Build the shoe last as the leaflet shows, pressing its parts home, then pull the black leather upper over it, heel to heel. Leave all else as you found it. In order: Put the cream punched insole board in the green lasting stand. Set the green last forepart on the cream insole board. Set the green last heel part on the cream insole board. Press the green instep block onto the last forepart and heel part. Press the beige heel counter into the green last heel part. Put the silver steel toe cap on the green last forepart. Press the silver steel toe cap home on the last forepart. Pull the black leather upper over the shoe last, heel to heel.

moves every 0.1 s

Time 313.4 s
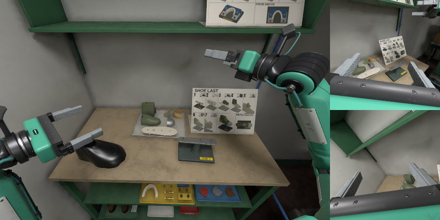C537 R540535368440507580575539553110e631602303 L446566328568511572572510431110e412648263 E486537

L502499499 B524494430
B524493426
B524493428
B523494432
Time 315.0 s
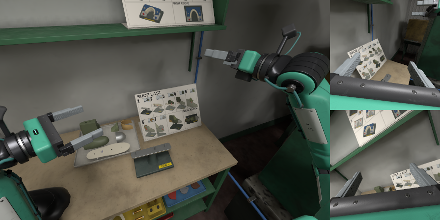C537 R540535368440507579575539553110e629602304 L446566327568511572572510431110e410648260 E486537

B504499488
B505499487
B505499485
B505499484
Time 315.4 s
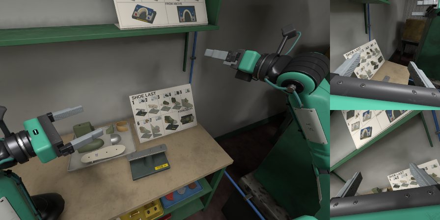C537 R540535368440507579575539553110e629602304 L446566328568511572572510431110e411648260 E486537

B505499484
B506499483
B506499482
B506499482
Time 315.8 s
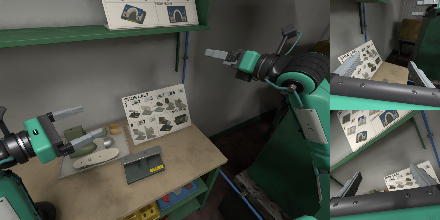C537 R540535368440507579575539553110e629602304 L446566328568511572572510431110e411648260 E486537

B506498482
B507498481
B507499481
B506499482
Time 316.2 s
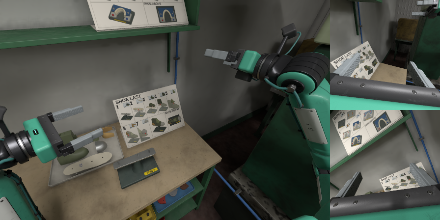C537 R540535368440507579575539553110e629602304 L446566327568511572572510431110e410648260 E486537

B506498482
B506498482
B506499483
B505499484
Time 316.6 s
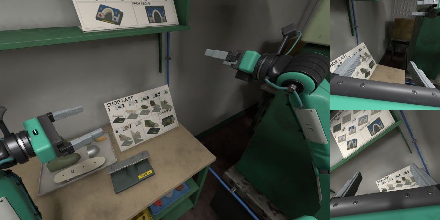C537 R540535368440507579575539553110e629602304 L446566327568511572572510431110e410648260 E486537

B505499484
B505499485
B505499486
B504499488
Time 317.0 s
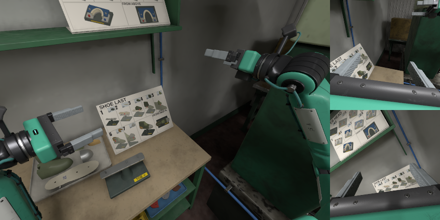C537 R540535368440507579575539553110e629602304 L446566327568511572572510431110e411648260 E486537

B504499489
B504499490
B503499491
B502500493
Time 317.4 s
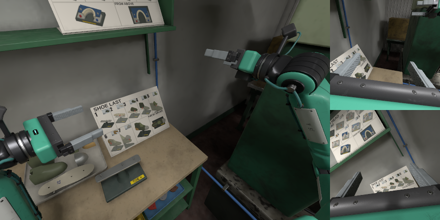C537 R540535368440507579575539553110e629602304 L446566327568511572572510431110e411648260 E486537

B502500495
B501500496
hold
hold
